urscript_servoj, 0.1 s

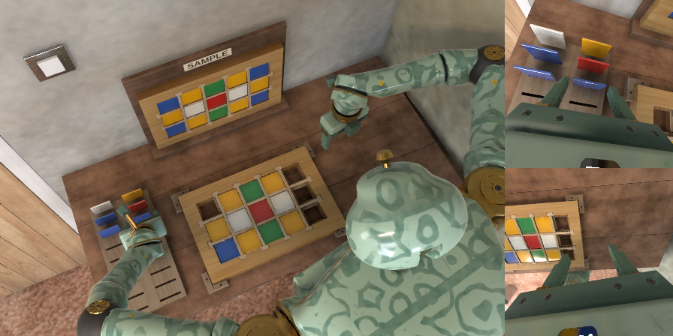R joints 91 51 -100 118 -126 96 38, 395 -216 225, 0 1 -100, 0 -100 -1, 72. L joints 76 49 -120 86 23 -29 96, 545 313 56, 63 -11 -77, -16 -99 0, 72. Torso joints 438. Base. Camera -21 288 1384, 36 -21 -91, -55 -84 -2
servoj([1.5822, 0.8952, -1.7405, 2.0533, -2.1974, 1.6743, 0.6664]) # right
rq_move(88) # right
servoj([1.3199, 0.8594, -2.0947, 1.5094, 0.4098, -0.5090, 1.6701]) # left
rq_move(88) # left
set_torso([0.438])
set_base([0.000, 0.000, 0.0000])

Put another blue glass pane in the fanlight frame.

servoj([1.3181, 0.8607, -2.0939, 1.5098, 0.4078, -0.5085, 1.6705]) # left
rq_move(151) # left
set_base([0.000, 0.000, 0.0003])
